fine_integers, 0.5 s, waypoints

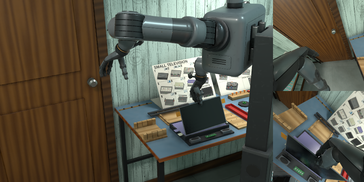R 296 -218 175, -45 21 -87, 77 -41 -49, 0, tips 16 40 123, 24 53 125, 6 53 124, -14 43 56. L 530 199 436, 0 1 -100, -100 0 0, 96, tips 17 13 122, 29 -106 123, 6 -107 125, -18 -107 121. Base. Camera -432 1310 968, 56 -73 -39, -81 -59 -5
29582,-21805,17493,-23018,-13818,3922,0,1626,3975,12310,2406,5348,12459,560,5310,12439,-1359,4310,5621,52991,19883,43633,-22160,22185,83,9600,1686,1265,12195,2906,-10598,12349,560,-10690,12459,-1799,-10703,12099,0,0,0

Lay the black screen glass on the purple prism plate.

33969,-25002,12048,-22182,-13176,3972,0,1955,6072,11398,2314,4138,11957,560,4438,11967,-1350,4319,5623,52944,19905,43651,-22159,22184,75,9600,1685,1264,12196,2906,-10598,12349,560,-10690,12459,-1799,-10702,12099,3,-3,3
